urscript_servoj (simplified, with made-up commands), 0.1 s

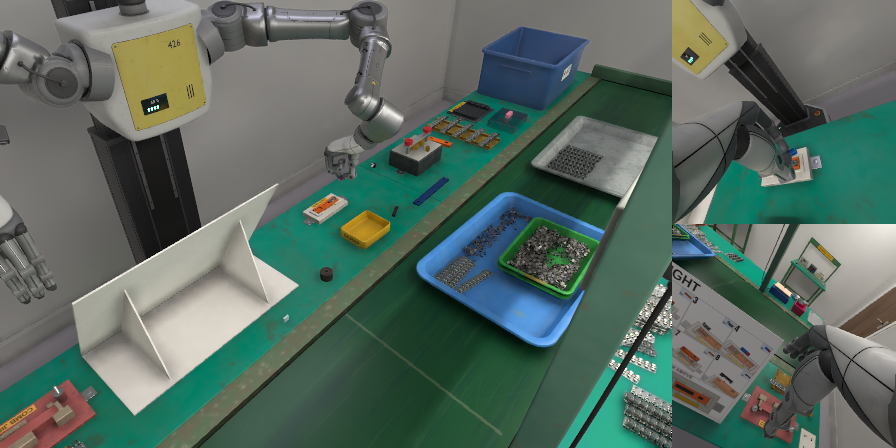R joints 9 134 -28 130 89 -20 43, 493 -501 1049, 0 0 -100, 100 0 0, 104, tips 9 -10 133, 25 112 135, 7 113 135, -11 113 131. L joints 75 62 -82 105 126 -86 -109, 496 245 849, -3 -1 -100, 95 32 -4, 0, tips 18 -41 123, 19 -60 125, 7 -47 72, -11 -45 64. Torso joints 667. Base. Camera 1193 -588 1552, -51 59 -62, 76 65 0
right: servoj([0.1548, 2.3404, -0.4942, 2.2606, 1.5560, -0.3505, 0.7545])
right: rq_move(0)
right: set_thumb([0.009, -0.010, 0.133])
right: set_index([0.025, 0.112, 0.135])
right: set_middle([0.007, 0.113, 0.135])
right: set_ring([-0.011, 0.113, 0.131])
left: servoj([1.3057, 1.0742, -1.4273, 1.8407, 2.1935, -1.5045, -1.8967])
left: rq_move(255)
left: set_thumb([0.018, -0.041, 0.123])
left: set_index([0.019, -0.060, 0.125])
left: set_middle([0.007, -0.047, 0.072])
left: set_ring([-0.011, -0.045, 0.064])
set_torso([0.667])
set_base([0.000, 0.000, 0.0000])

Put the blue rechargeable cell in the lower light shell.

right: servoj([0.1568, 2.3412, -0.4944, 2.2603, 1.5613, -0.3509, 0.7500])
left: servoj([1.3109, 0.9883, -1.4427, 1.8538, 2.1448, -1.5387, -1.9436])
left: rq_move(254)
left: set_thumb([0.019, -0.046, 0.121])
left: set_index([0.020, -0.054, 0.122])
left: set_middle([0.007, -0.048, 0.072])
left: set_ring([-0.011, -0.044, 0.065])
set_base([0.000, 0.000, -0.0002])
